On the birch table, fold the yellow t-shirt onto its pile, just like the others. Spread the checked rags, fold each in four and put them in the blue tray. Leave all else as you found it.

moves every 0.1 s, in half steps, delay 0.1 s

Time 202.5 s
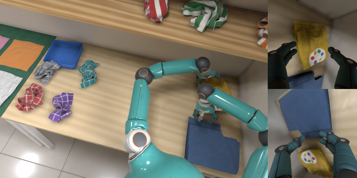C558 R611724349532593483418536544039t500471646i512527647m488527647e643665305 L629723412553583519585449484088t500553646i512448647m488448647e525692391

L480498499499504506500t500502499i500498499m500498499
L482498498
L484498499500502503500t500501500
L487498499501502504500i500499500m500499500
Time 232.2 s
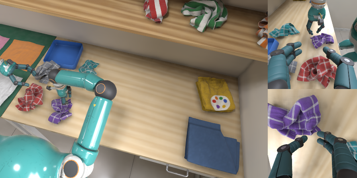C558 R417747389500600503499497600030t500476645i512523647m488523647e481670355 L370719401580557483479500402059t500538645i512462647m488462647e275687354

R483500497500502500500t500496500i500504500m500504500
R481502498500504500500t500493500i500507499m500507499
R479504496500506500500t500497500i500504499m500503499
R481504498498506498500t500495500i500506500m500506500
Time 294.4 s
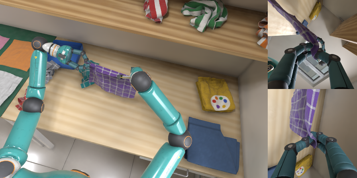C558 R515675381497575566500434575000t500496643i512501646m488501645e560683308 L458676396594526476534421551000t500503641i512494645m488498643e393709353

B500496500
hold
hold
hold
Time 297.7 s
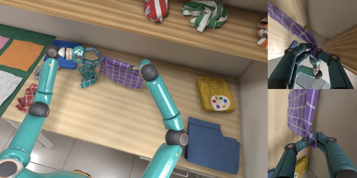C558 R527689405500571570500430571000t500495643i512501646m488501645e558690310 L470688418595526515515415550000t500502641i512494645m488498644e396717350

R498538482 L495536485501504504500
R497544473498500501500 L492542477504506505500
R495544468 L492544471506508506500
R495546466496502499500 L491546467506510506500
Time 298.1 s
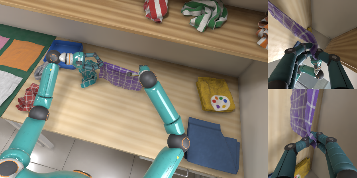C558 R525698400500571570500430571000t500495643i512501646m488501645e561697307 L469697413595529512520414547000t500502641i512494645m488498644e394724348

R494548464 L490548465504512507500
R493548462496500501500e523522475 L490546465507512508500
R493548460496500501500 L491546463507514508500
R491546456496500499500 L490546459510516509500
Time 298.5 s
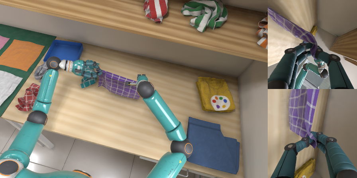C558 R524708393500573568501432573000t500495643i512501646m488501645e566702302 L467707406594533506528413541000t500502641i512494645m488498644e391730344

R490548453494500500500 L487548456510518511500e488528483
R489548451494500500500 L488546451510520511500
R491548448494500500500 L489546449512522511500
R491548448494500500500 L487546450513524513500
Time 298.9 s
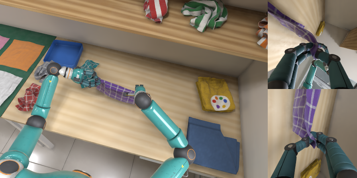C558 R522718384501575566501434575000t500495643i512501646m488501645e569706298 L465717397592540497538413531000t500502641i512495645m488498644e388735341

R489546449494500500500 L487546450513524513500
R489546449494500500500 L489544449512524511500
R489546451494500500500 L489544451511522509500
R490544453494500500500 L488542453511520509500
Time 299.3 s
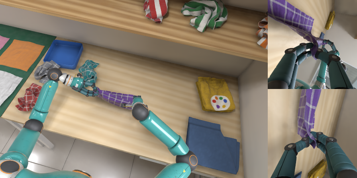C558 R519728373501578563501437578000t500496643i512501646m488501645e572712293 L463727386587548486550414514000t500502641i512495645m488498644e384739338

R491542455494500500500 L489540455511520509500e490522482
R491542456496500499500 L491540456511520507500i500519490
R492542458496500499500 L492540458511518507500
R490540459494498500500 L490538459511518507500
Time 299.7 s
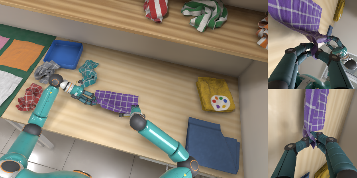C558 R517738362501580560501440580000t500496643i512501646m488501645e574718287 L460737374581555478556417498000t500502641i512495645m488498644e381745333

R491538461 L491536461508518506500
R491538463496500499500 L491534463508518506500
R491536463e507510483 L492532465508516506500e479506488
R492532465496500499500 L493530467510516505500e471500489
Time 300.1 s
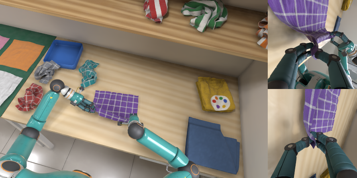C558 R515747353501582557501443582000t500496643i512501646m488501645e576721282 L458745366575560472558420485000t500502641i512495645m488498644e377748330

R493526468496500501500 L493528468508514504500e475500489
R494524470496500501500 L494524470506512504500
R495522472 L495522472506510504500
R493516475497500499500 L494518477507510502500
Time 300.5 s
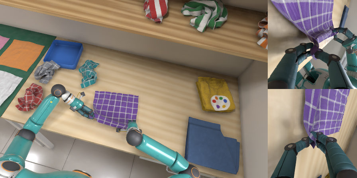C558 R514752347500583555501445583000t500496643i512501646m488501645e577723279 L457750359570564469559423475000t500502641i512495645m488498644e373748327

R495512479 L495516479504510501500
R495512480498500501500 L495514480503508501500
R496510482498500501500 L497510484503508503500
R497508484 L497508486503506503500
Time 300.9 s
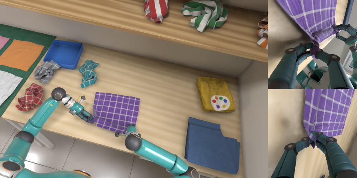C558 R513755342501584554501446584000t500496643i512501646m488501645e577725277 L456753355567566466558425469000t500502641i512496645m488498644e372749325

R497506486498500501500 L497508486503506501500
R498504488 L498508488
R497502492 L498504494502502499500
hold
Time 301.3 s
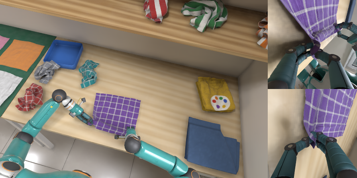C558 R512756340500584554501446584000t500496643i512501646m488501645e577726276 L456755353566567466558426466000t500502641i512496645m488498644e371750324

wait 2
Rt500522486i500479487m500481489 Lt500481489i500517491m500515492
Rt500514493i500488493m500490494 Lt500490495i500510495m500508496
Rt500501499i500501498m500502499 Lt500502502i500500499m500498501
Rt500494502i500508500m500508501 Lt500508504i500495502m500493503
Rt500492503i500508501m500508502 Lt500509504
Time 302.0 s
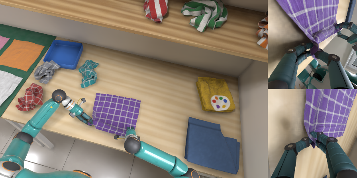C558 R512756340500584554501446584000t500495643i512505646m488506646e577726276 L455755353566567466558426466000t500503642i512492646m488496645e371750324

Rt500492503i500507500m500506501 Lt500510504i500497501m500493502
Lt500506502i500497500m500495501
Ri500502500m500502500 L500498500t500502500i500498500m500498500
R502498499t500498500i500502500m500502500 Lt500502500i500498500m500498500
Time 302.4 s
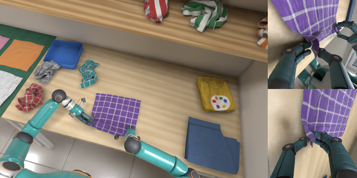C558 R512756340500584554501446584007t500488646i512511646m488511647e577726276 L455755353566567466557426466007t500513646i512489647m488489647e371750324

Lt500501499
L499500498
hold
Rt500499500i500502500m500502500 Lt500501500i500498500m500498500
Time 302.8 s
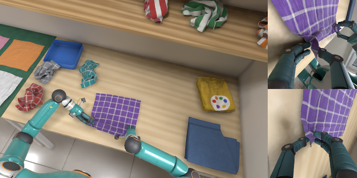C558 R512756340500584554501446584010t500486646i512513646m488513647e577726276 L455755353566567466557426466009t500514645i512488647m488488647e371750324

R500498500 L500498500
Rt500497500i500503500m500503500 Lt500503500i500497499m500497499
R502498499i500502500 L498498501
R502498499t500497500i500503500m500503500 L497498499t500503500i500497500m500497500
R501498497i500502500m500502500 L497498499
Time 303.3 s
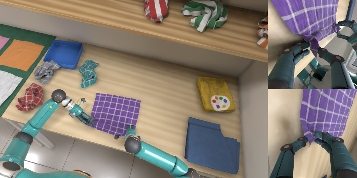C558 R513755340500584554501446584015t500483646i512515647m488516647e577725276 L455754353566567466557426466015t500517645i512485646m488485646e370750324

R505498496t500498500i500503500m500502500 L495498498t500503500i500497500m500497500
R511498494i500502500 L488498496t500502500m500498500
R516496490t500497500i500502500m500502500 L483498493t500502500i500497500m500497500
R519496487 L478498491m500498500e470492493
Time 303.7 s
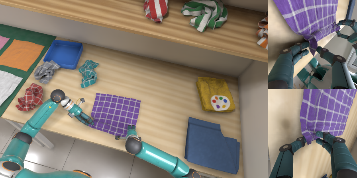C558 R514755339500585553501447585020t500481646i512518647m488518647e579724274 L453754352566567466557426466020t500519645i512482646m488482646e368750323

R525496485t500497500i500502500m500503500 L473498490t500502500i500497500m500498500e460484495
R525496485i500502500 L471496491t500502500i500498500
R524494490t500498500i500503500m500503500 L473496495t500503500i500498500m500497500
R523494492497500499500 L477494500499498503500m500498500
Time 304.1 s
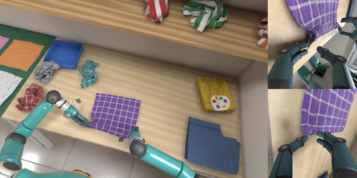C558 R519754336500584554501446584025t500478646i512520647m488520647e583720267 L448753350566567466557426466025t500521645i512479647m488480647e361748322

R520490495496500499500t500498500i500503500m500503500 L480488503497494503500t500503500i500497500m500497500
R518484498492502503500 L482482502496488506500i500498500
R517480500491504505500t500497500i500503500m500503500 L482480502494482508500t500502500i500497500m500497500
R516476503489504506500i500502500 L482474504491476511500m500498500
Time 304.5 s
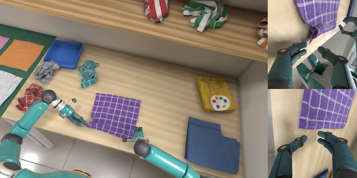C558 R523751335500587550503450587030t500476646i512523647m488523647e585715265 L443750350566568469562427472030t500524645i512477647m488477647e358745321

R515474506485502505500t500498500i500502500 L484472503490472514500t500502500i500498500m500498500
R513476506485502505500 L488474502490470514500
R508480506487504505500t500498500i500501500m500501500 L492478501489472512500t500502500i500498500m500498500
R506482506489504504500i500501500 L498480501491474511500m500499500
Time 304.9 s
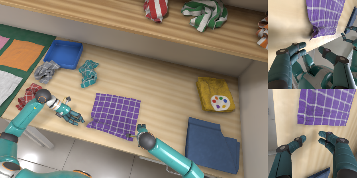C558 R526746335497591541507459591034t500474646i512525647m488525647e586711268 L440745351565573477573432491034t500526646i512475647m488475647e354742322

R503484508489502504500i500501500m500502500 L501484502491474511500m500499500
R501486510489502504500i500501500 L501486502491474511500t500501500
R499486511491502503500t500499500i500501500 L501486504491476511500t500501500i500499500m500499500
R498488511491502503500i500501500 L504488505491476511500e508490516
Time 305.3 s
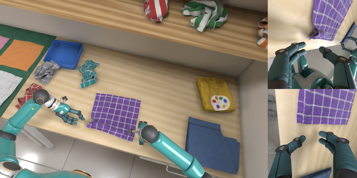C558 R527742337495594534510467594037t500472646i512526647m488527647e584710272 L440741352562577485578439510037t500528646i512474647m488474647e353738325

R498488511491504503500i500501500 L506488506491476511500t500501500i500499500m500499500
R498488513491504505500i500501500 L507488508491474511500m500499500
R496486514491502505500t500499500i500501500m500501500 L506488511492474513500t500501500i500499500m500499500
R494488515492502503500 L508488512492474513500m500499500e500464523
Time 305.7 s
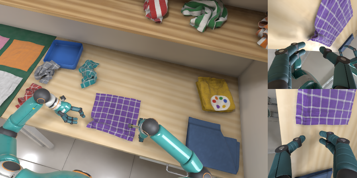C558 R526740339492596527513474596039t500472646i512527647m488527647e583709277 L441739353557581491580447529039t500529646i512473647m488473647e355735329

R493488517492502503500i500501500 L509488514491474511500t500501500i500499500m500499500e496456527
R493490517491502503500 L509488514491474511500
R493492517491502503500t500499500i500501500m500501500 L511490513489474512500t500501500i500499500m500499500
R491490518493502504500 L514490516489472512500
